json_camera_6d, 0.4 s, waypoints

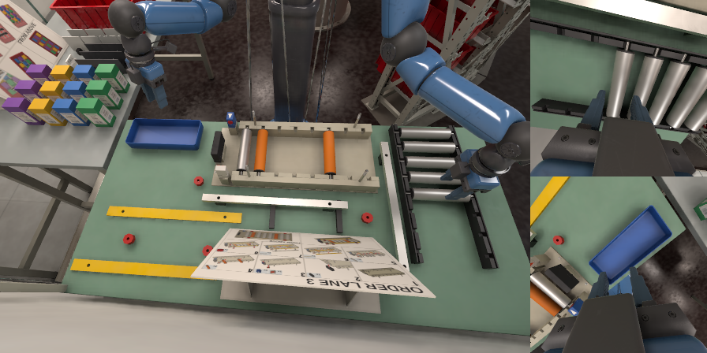R -331 -235 741, -6 58 81, -82 -50 30, 40. L 511 29 668, 6 43 90, 8 -90 43, 47. Base. Camera 730, -6 -43 -90
{"right": {"position": [-0.331, -0.235, 0.741], "rotation": [-0.577, 0.647, -0.499, -0.815, -0.497, 0.298], "gripper": 0.040}, "left": {"position": [0.511, 0.029, 0.668], "rotation": [-0.995, -0.041, 0.091, 0.076, -0.900, 0.428], "gripper": 0.047}, "base": [0.000, 0.000, 0.000]}

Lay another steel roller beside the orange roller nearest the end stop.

{"right": {"position": [-0.330, -0.235, 0.741], "rotation": [-0.576, 0.647, -0.499, -0.815, -0.497, 0.297], "gripper": 0.040}, "left": {"position": [0.515, 0.055, 0.723], "rotation": [-0.995, -0.043, 0.087, 0.076, -0.900, 0.430], "gripper": 0.047}, "base": [0.000, 0.000, 0.000]}
